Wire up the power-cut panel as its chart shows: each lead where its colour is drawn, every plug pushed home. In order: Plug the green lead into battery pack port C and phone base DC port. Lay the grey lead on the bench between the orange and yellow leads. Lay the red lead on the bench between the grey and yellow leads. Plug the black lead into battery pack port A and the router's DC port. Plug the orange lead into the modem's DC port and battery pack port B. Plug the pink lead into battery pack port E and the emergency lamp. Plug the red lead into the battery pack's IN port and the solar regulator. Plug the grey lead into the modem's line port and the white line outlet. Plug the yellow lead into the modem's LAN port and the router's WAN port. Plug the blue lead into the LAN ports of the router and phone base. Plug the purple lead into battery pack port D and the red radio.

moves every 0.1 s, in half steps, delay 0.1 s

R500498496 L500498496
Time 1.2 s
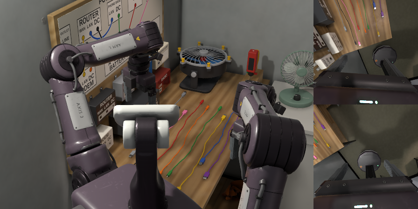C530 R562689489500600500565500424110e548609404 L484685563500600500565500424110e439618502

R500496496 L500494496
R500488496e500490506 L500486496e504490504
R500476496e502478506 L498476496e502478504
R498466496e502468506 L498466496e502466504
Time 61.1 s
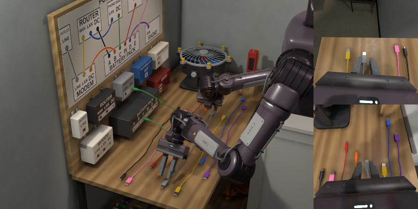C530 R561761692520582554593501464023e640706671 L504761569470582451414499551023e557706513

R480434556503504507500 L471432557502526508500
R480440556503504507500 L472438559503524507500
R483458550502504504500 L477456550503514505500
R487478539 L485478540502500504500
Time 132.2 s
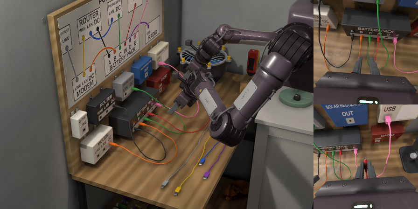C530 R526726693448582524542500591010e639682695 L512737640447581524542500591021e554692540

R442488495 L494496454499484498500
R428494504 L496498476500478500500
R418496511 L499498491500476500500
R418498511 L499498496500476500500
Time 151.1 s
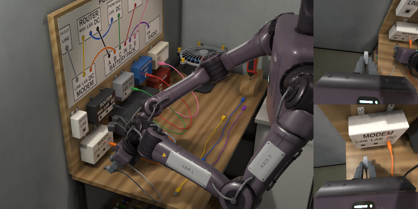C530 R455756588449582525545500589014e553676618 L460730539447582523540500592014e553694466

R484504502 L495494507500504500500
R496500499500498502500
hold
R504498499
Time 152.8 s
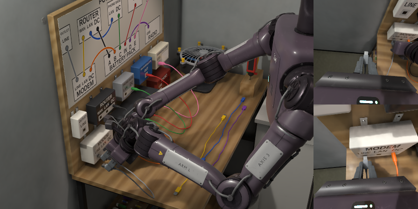C530 R447757591446580525543501590014e549674614 L458729541448582524542500591014e551694468

R493498505
R491496507500500502500
R487496508
R487496508502502504500
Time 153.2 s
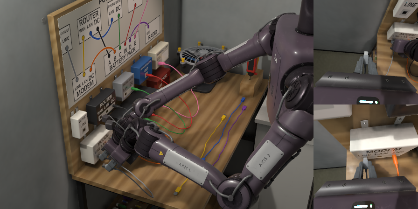C530 R445757592446580525542501591014e548674612 L458729541448582524542500591014e551694468

R485496510
R481496510
R481496510501500504500
hold
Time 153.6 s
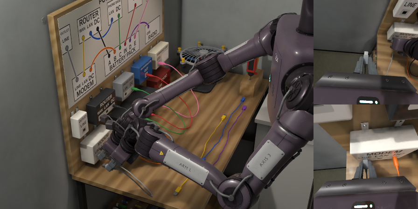C530 R444757593446580526543500590014e547673610 L459729541448582524542500591014e551694469

hold
R489496507
R497496504
R504496501501502504510
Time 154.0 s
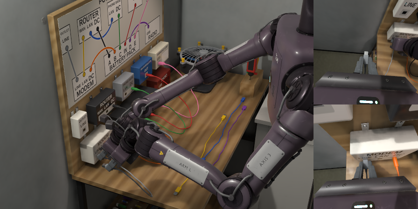C530 R444757593446580525542500591014e547673610 L459729541448582524542500591014e551694469

R506496501
hold
hold
R504496499500500502500
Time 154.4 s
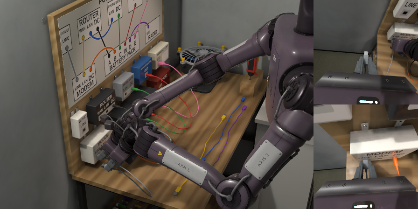C530 R444757593445580526543500590014e548674612 L458729541448582524542500591014e551694468

hold
R504498499 L502500500
R510492497
R517484494
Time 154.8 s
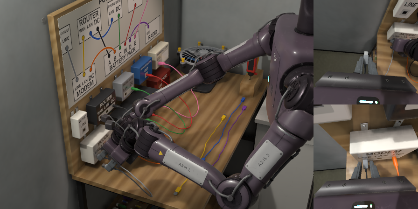C530 R444757593445579526543501590024e548674612 L458729541448582524542500591014e551694468

R531472488e509496525
R544462480e514496534
R561458472
R574460466
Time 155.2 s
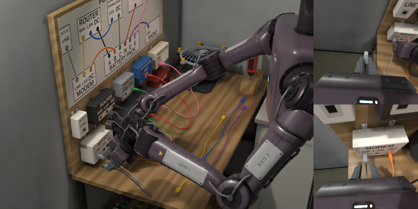C530 R452750589444579526543501590024e551673619 L458729541448582524542500591014e551694468

R584460461
R587462459 L501498496
R581464457500498498500e530520510 L500496484500498500500
R569470457500494498500 L498492466500496500500
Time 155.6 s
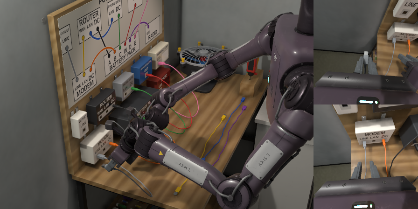C530 R467743582444579525543501590024e560678626 L458729541448582524542500591014e551694468

R551478455500490498500 L494488438500492500500
R537486455499488496500 L491484414500488500500
R526488454499486494500 L490482407502486500500
R521492459499486494500 L490484408500486500500
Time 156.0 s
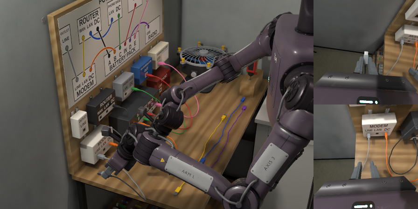C530 R479738573444580521536501593024e564681627 L457727528447582521536500593014e554695464

R514494470499490496500 L493486430500488500500
R510494481500492498500 L496490456500492500500e498496484
L499494480e495494489
Le496496499
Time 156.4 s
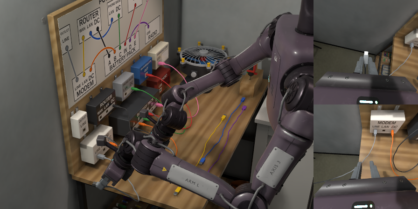C530 R482736565445582516528500596024e565684624 L455724512445582517528499596014e557695460

hold
hold
hold
hold
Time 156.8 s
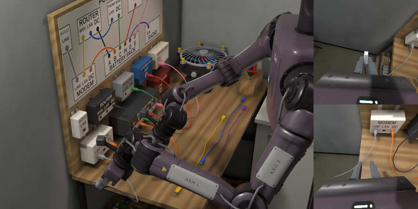C530 R482737566445582516528500596024e565684624 L455724512445582517528499596014e557695459

R502498498
hold
hold
R502498500
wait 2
B499496497
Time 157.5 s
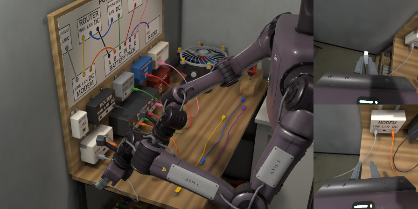C530 R482736565445582516528500596024e564684623 L455724512445582517528499596014e557695459

B496485489
B492471478
B489459468
B487452463
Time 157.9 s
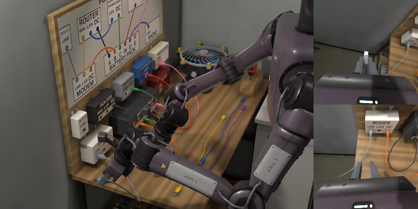C530 R485736574446582518531499595024e570684631 L456724522446582519531498595014e557695467

B487453464
B489461469
B492473479
B496488491
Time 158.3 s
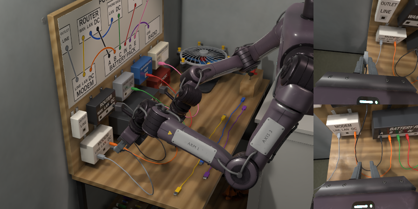C530 R499737607448582522540501592024e589684654 L465723558447582523540500591014e559695493

hold
hold
hold
hold
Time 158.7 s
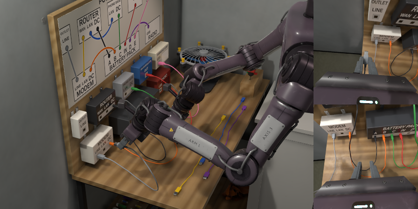C530 R502736612448582524542500591024e592684657 L467724564448582525543499590014e560695496

hold
hold
hold
hold
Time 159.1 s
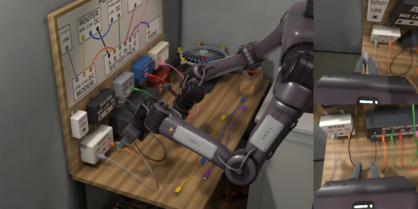C530 R502736613448582524543500591024e593684657 L467724565448582525543500590014e560695497

R501498498500504500500 L491498505
R502498501500508500500 L482498516
R502500501500512500500 L467498530
R501500502500516500500 L454498541
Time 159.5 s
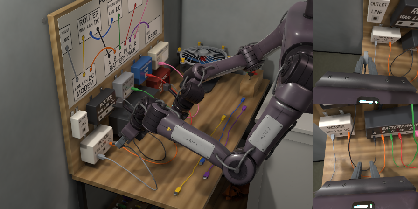C530 R502736613449582526545500589024e593685656 L464724566448582525543499590014e558694498

R501500502500520500500 L443496546
R502498501500522500500 L439496549
R502498501502522501500 L443496546501498502500
R502498499502520501500 L448496544
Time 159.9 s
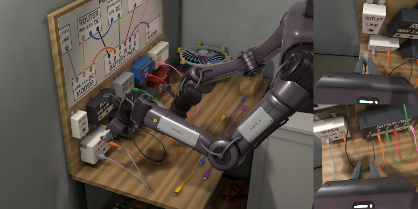C530 R502737613453582533557500582024e592688650 L452724576449582525543499590014e547687507

R502498499500514500500 L463496532
R502498499500508500500 L478496519
R502498501500504500500 L492498509
hold
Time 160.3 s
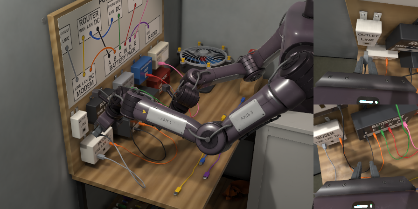C530 R502737613457582538566500575024e592690646 L443724583448582525542500591014e541681514

hold
hold
L502498499
L498496501498500501500
L495494504
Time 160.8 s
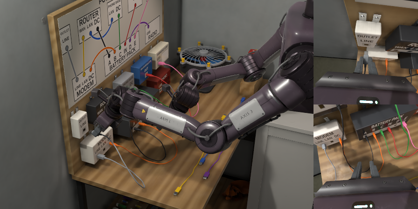C530 R502737613458582538567500575024e592690646 L443724583448582525542500591014e540681514

L493496504
L493496504499500498500
L493496504
L492494502
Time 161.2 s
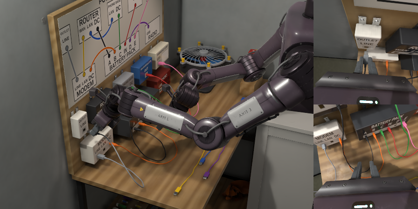C530 R502737613458582538567500575024e592690646 L440724584448582524542500591014e539679516

L494496502
L495496504
L493498504
L493498504
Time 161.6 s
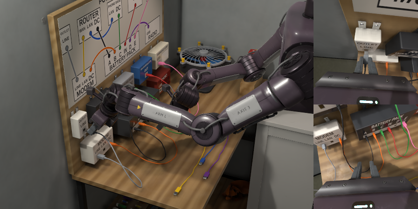C530 R502737613458582538567500575024e592690646 L438723585449582524542500591014e537677518

L493498504
L493496504
L491496505501498502500
L489496505501498504500
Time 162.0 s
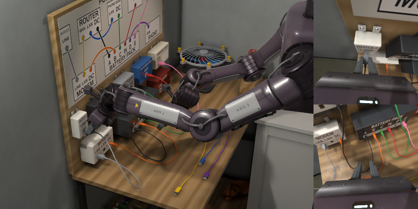C530 R502737613458582538567500575024e592690646 L436723586449583523542500591014e536674520

L489496505501500504500
L485496506
L484496509
L484496509
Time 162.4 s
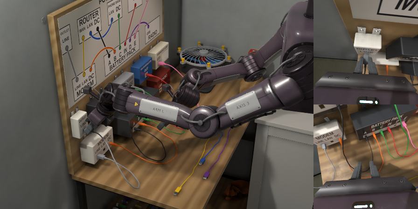C530 R502736613457582538567500575024e592690646 L435723586448582523542501591014e535672522

L488496508
L487496506504500505500
hold
hold
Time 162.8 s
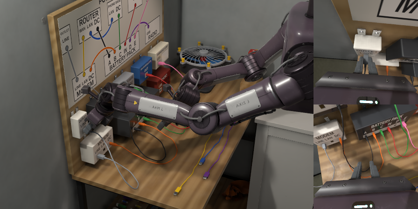C530 R502736613457582538567500575024e591690646 L434723587448582523542501591014e535671523

L495496504
L502496499501498504510
hold
L502496501
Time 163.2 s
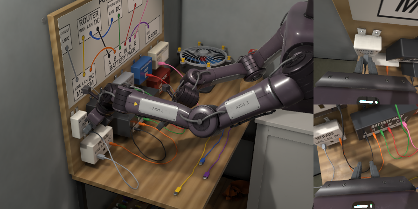C530 R501737613458582538567500575024e591690646 L434723587448582523542501591014e535673522

hold
hold
hold
L505496496
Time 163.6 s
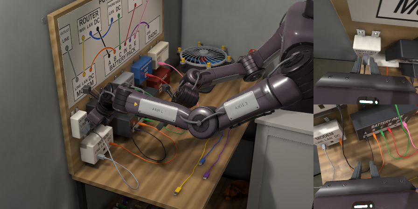C530 R501737613458582538567500575024e592690646 L434723587447581523541501591024e535673521

L511490495
L519482492
L533474484
L546470478
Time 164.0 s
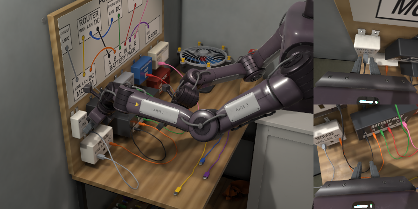C530 R502737613458582538567500575024e592690646 L435722587447581523541501591024e537675519

R507500504500502500500 L562474471500498500500
R515502510500504500500 L576482467502494499500e538544460
R530504525501508502500 L582496468502484499500
R545508539501512502500 L584506467502474499500
